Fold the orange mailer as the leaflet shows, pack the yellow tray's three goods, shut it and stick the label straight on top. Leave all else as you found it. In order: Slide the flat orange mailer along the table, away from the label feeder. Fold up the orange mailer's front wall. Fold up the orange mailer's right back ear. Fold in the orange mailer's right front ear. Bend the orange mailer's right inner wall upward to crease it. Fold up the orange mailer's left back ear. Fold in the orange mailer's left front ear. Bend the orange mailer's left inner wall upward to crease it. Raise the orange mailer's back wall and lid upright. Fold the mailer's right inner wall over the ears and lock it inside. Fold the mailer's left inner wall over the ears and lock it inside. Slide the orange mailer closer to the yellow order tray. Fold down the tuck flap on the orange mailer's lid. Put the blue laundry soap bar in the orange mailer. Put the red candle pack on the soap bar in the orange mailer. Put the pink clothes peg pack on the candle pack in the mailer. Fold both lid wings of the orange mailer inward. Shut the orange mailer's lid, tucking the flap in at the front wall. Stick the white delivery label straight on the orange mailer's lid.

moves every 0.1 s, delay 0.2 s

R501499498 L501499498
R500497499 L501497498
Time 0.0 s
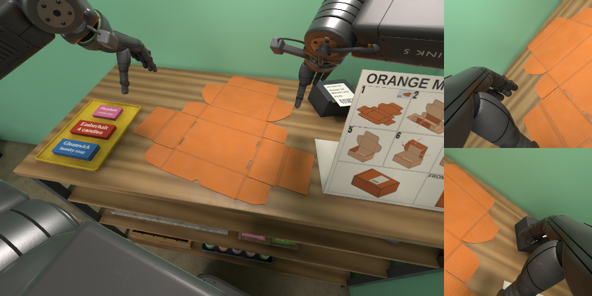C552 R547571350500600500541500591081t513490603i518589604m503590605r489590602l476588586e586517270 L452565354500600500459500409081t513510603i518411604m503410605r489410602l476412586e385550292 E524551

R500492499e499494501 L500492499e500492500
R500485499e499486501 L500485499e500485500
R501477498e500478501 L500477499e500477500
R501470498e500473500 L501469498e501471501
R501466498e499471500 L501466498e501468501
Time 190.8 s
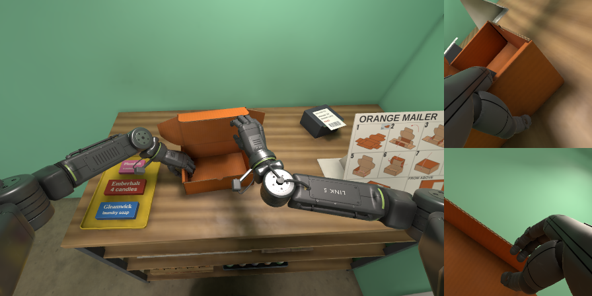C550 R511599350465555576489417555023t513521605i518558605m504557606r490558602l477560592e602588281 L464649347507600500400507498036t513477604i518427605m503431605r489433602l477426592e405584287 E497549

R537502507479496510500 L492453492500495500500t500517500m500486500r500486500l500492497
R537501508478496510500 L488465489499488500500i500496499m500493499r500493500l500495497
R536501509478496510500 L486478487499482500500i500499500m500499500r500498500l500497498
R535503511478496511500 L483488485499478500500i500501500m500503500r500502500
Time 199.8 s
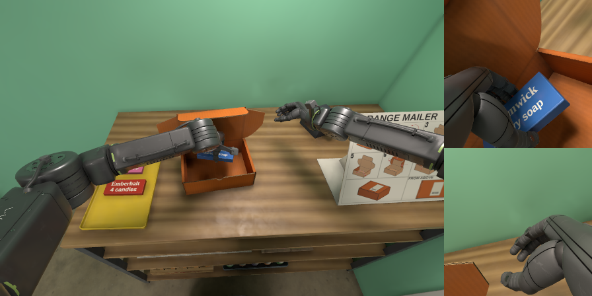C550 R547611380423558527534500594024t513521605i518558605m504557605r490558602l477560592e610564284 L496630355500600500479500402049t513488604i517425607m503428605r490428602l477428592e422582298 E497549

L500528498
L500540498
L499543499
L499541498e509516494
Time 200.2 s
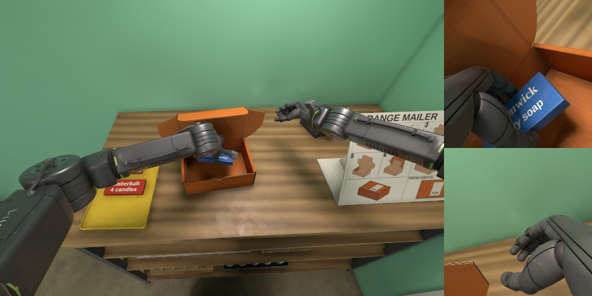C550 R547611380423558527534500594024t513521605i518558605m504557605r490558602l477560592e610564284 L496637355500600500479500402049t513488604i517425607m503428605r490428602l477428592e423585297 E497549

L499536498
L499528498
L500521498
L499512499
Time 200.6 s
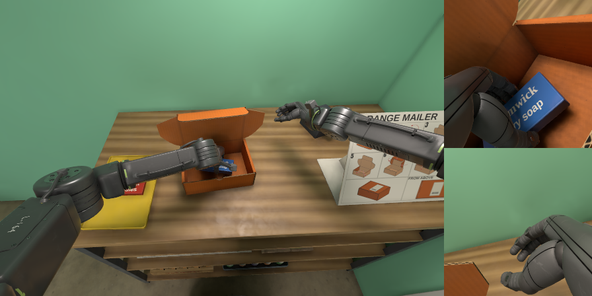C550 R547611380423558527534500594024t513521605i518558605m504557605r490558602l477560592e610564284 L496650355500600500479500402049t513488604i517425607m503428605r490428602l477428592e426590295 E497549

hold
L499501499
hold
hold
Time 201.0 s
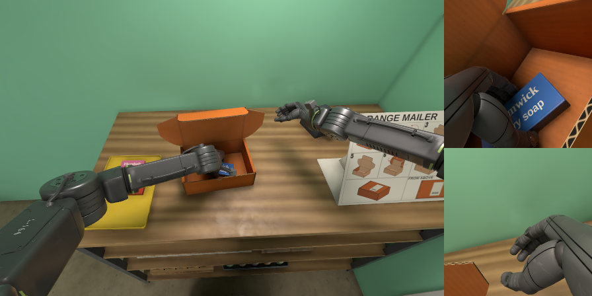C550 R547611380423558527534500594024t513521605i518558605m504557605r490558602l477560592e609564284 L496653355500600500479500402050t513488605i517425607m503428605r490428602l477428592e427592294 E497549

Lt499494500m501505500r500501500
Lt500500501m500501500r500501500
L499499499t500501500i500499500m500499500r500499500l500499500
Lt500501500i500498501m500498500r500498500l500498500
Lt500502499i500497500m500498500r500497500l500499500
Lt500503500i500497500m500497500r500497500l501499500
Lt500511500i500493499m500493500r500492500l500492497
Lt500511500i500492498
Li500493498l499493498
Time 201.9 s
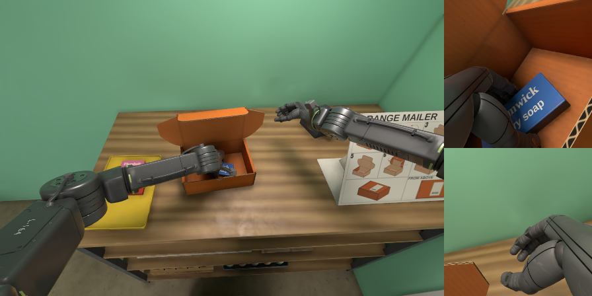C550 R547611380423558527534500594024t513521605i518558605m504557605r490558602l477560592e609564284 L496653355500600500479500402060t513494605i517419607m503423606r489423602l477425591e427592294 E497549

Li500496499
Li500499500
Li500502501
L499489499i500503500
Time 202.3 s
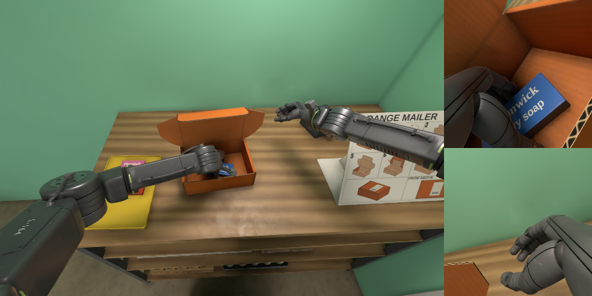C550 R547611380423558527534500594024t513521605i518558605m504557605r490558602l477560592e609564284 L496653355500600500479500402073t513502605i517413605m503419605r489418602l477418589e427592294 E497549

L499472499i500504500
L499455499i500501500
L499445498e490476511
L491446497500499500500i501497498e484475508
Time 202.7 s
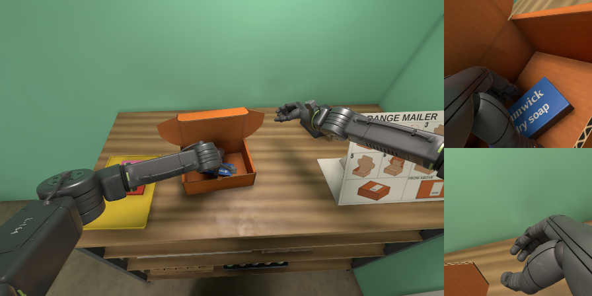C550 R547611380423558527534500594024t513521605i518558605m504557605r490558602l477560592e609564284 L496647355500600500479500402070t513502605i517420607m503419605r489418602l477418589e425589295 E497549

L475455494500497500500i501496498e475478502
L458468490500494500500i500496498e463484492
L443481487500492500500i500496498e454489483
L435490486500491500500e450491476
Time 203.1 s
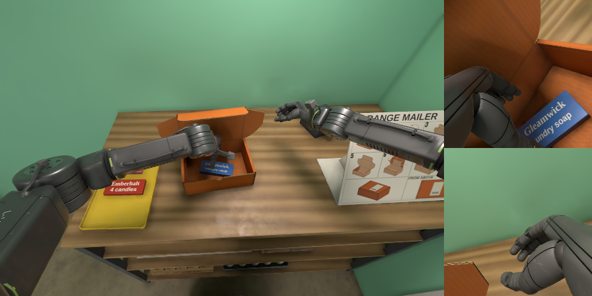C550 R547611380423558527534500594024t513521605i518558605m504557605r490558602l477560592e609564284 L490631354500600500481500402070t513502605i518420607m503419605r489418602l477418589e417582296 E497549

L432495485499491500500i500497498
L431497485499491500500i500497498
L431497484499491500500i500497498
L431498484500491501500i500496498
